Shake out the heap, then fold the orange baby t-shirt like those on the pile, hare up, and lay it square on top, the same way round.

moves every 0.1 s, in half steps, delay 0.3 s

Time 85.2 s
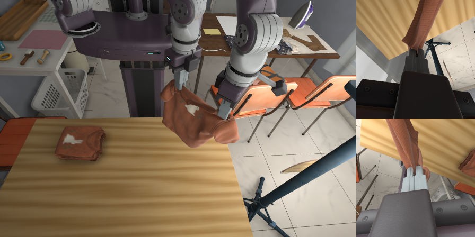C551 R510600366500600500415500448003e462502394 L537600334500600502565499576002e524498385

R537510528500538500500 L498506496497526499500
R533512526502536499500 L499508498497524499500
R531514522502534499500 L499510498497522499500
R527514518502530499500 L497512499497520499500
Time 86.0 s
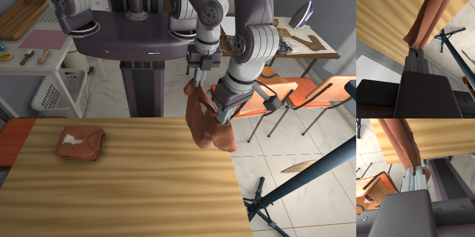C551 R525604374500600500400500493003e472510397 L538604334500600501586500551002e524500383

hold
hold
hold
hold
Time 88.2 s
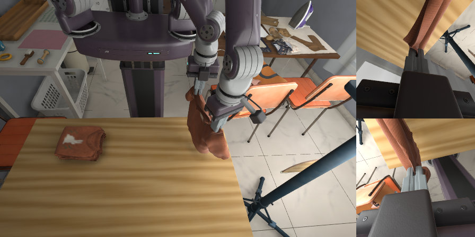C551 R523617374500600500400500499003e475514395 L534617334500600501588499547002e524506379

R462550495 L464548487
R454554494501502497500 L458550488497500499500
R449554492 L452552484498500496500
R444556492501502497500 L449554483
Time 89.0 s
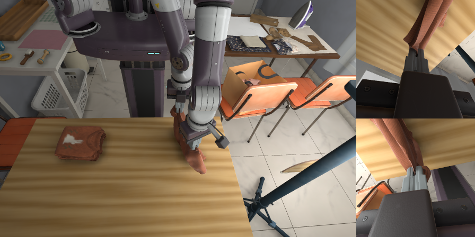C551 R508638370503600501400503499003e474522388 L518638330503600502588496547002e515522366

R442556491501502497500 L446552482496500497500
R440556492 L444552483496500497500
R437556491501502497500 L444552483497500495500
R437556491503502496500 L444554482
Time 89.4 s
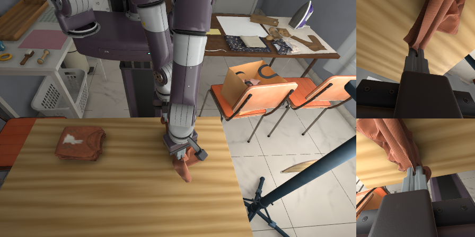C551 R497649367506600501400506499003e472528381 L507650327505600503588494547002e507532361

R437554491503500496500 L441554481498500496500
R436554492503500496500 L442552483497500495500
R438552493503502496500 L444548482497500495500
R441548494503502496500 L446546482498500496500
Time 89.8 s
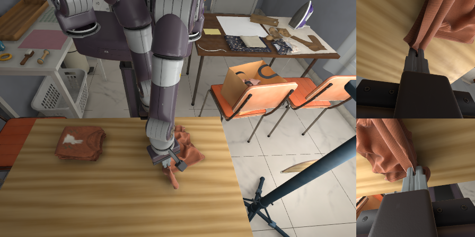C551 R485661364509600502400509499003e465538377 L495662324509600504588490547002e498544357

R444542495501502497500 L449542483498502496500
R447538498501502497500 L452538486498502496500
R452536498503502496500 L457532486498500496500
R454534499 L459530485498500496500
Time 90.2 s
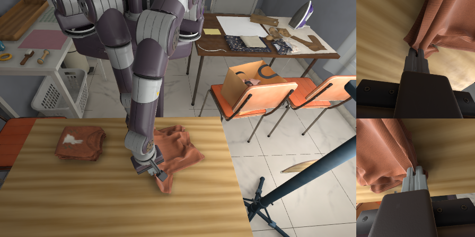C551 R473672361513599503401513499003e453548376 L483673321513599505588486546002e489557356

R455530500504502498500 L459528485496500497500
R457528499504500498500 L462526488496500497500
R460526500503500496500 L464524487498500496500
R461526502 L464522487
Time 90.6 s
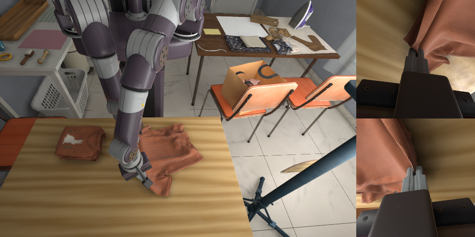C551 R465678359516599504401516500003e445556376 L475678319516599505587484546002e483568357

R462522501502502499500 L467520488498500496500
R465520502504502498500 L468518489
R466518504504502498500 L470516490498500496500
R471514504504502498500 L475512490
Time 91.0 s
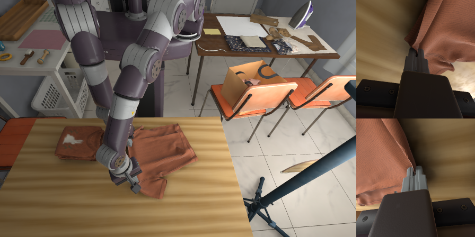C551 R457683357518598504402518499003e438561375 L468683317518598506586481546002e479579359

R479510508e495502469 L486506494
Re505496470
R496502511
hold
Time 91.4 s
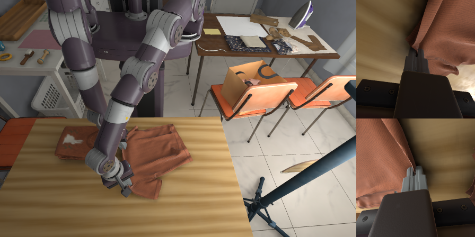C551 R452686355521598505402521500003e434563372 L462686316520598506586479546002e477589362

hold
R494502510500500504510 L498498496496500502510e500488496
R490502507499500507517 L494498496495500507518
R490500503498500510500 L494498496495500507500
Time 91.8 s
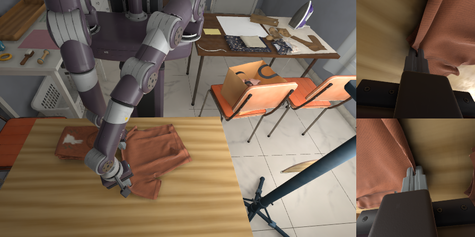C551 R452686355520598505402520500003e434563371 L462686316520598506586480546004e477589361

R491496500498502510510 L492496497496502509510
R489496501498502510500 L490496498496502509500
R488496499498500510500 L490494498496500509500
R488496499498500510500 L488494499498500510500
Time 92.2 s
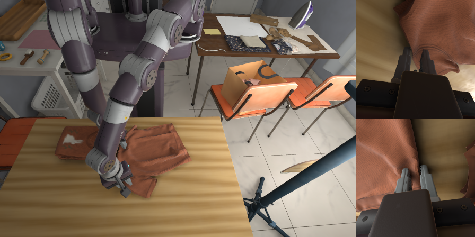C551 R450686356514599504401515500030e436562370 L461686315514599504587485547030e477584360

R486494498496500509500 L486494498498500510500
R484492499496500511500 L483492497497500508500
R484490499498500510500 L484490499497500508500
R486490498498500510500 L486488498498500510500
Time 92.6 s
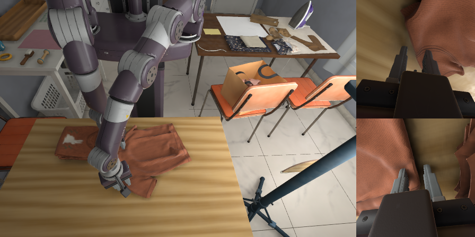C551 R447685355508600502400508500030e438560367 L458685314508600502588492547030e477581359

R488486499497498508500 L491484500498498510500
R494474501498490505500 L498474501498490505500
R498458501499480503500 L504460503499480503500
R502444504501476502500 L506444504500476500500
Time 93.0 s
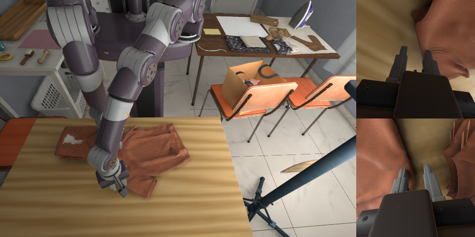C551 R444683354501600501400501499030e440557363 L455683314501600501588499547030e477577358

R502436504500474500500 L507436505500474500500
R501438502500474500500 L510436506500474500500
R501446502500474500500 L514442506500476500500
R502460504501474502500 L521454510502474499500
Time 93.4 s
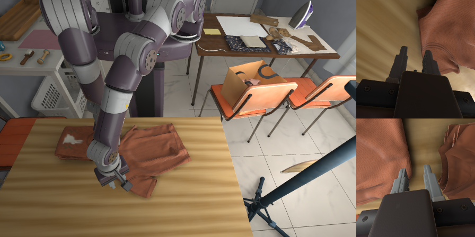C551 R444672354500600500401500483030e440546363 L456673314500600500579500561030e477564357

R502470504503472501503 L526460511502472499503
R501476506502472499500 L533468517502472499500
R500476509500472500500 L541468524502470499500
R500476513500470500500 L552468532500470500500
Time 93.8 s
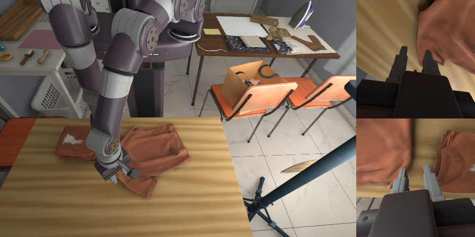C551 R444663354500600500407500464033e441536362 L459662315500600500566500575032e479552357

R502478513500470500500 L560470534500472500500
R502478513500472500500 L566472538502472499500
R500480513500472500504 L573474542502470499503
R498482514500472500500 L576474544502470499500
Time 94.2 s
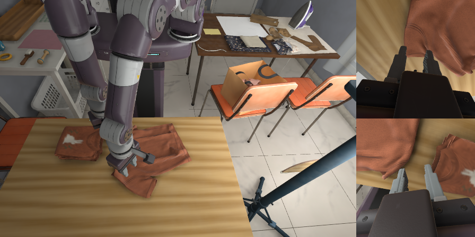C551 R444658356500600500417500445033e440532365 L470656321500600499548501588033e485541358

R499482516501472502503 L580476547502472499500
R500482518501470502500 L584476550502472499500
R499484516500470500500 L584478550502470499503
R499486516500472500500 L584480550500472500500
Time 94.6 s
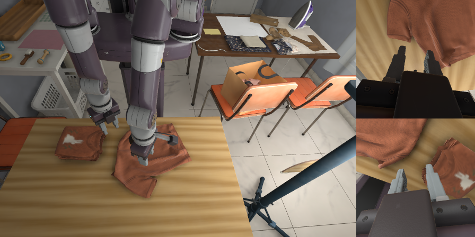C551 R444654359500600500430500428038e440528367 L486651329500600500528500596036e495531360

R498486519500472500503 L584480550499472498500
R499486516500472500500 L581482549501472497500
R499488516500472500500 L577482546502470499503
R498490514502472499500 L571484542502470499500
